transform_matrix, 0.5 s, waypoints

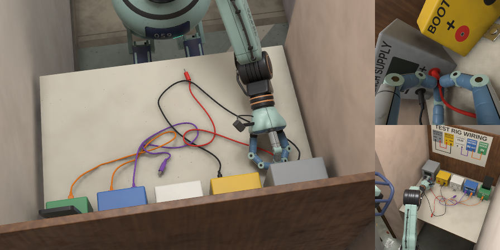R 641 187 41, 93 4 -36, -36 -3 -93, 6, tips 0 -10 130, 9 7 134, -8 7 134. Base. Camera 1126 -98 1328, -44 6 -90, 16 99 -1
matrix: 0.049 -0.359 0.932 0.641 -0.999 -0.033 0.039 0.187 0.017 -0.933 -0.360 0.041; gripper: 0.006; thumb: 0.000 -0.010 0.130; index: 0.009 0.007 0.134; middle: -0.008 0.007 0.134
base: 0.000 0.000 0.000

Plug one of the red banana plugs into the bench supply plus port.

matrix: 0.049 -0.360 0.932 0.640 -0.999 -0.034 0.040 0.186 0.017 -0.932 -0.361 0.041; gripper: 0.031; thumb: 0.000 -0.023 0.133; index: 0.020 0.012 0.133; middle: -0.021 0.012 0.133
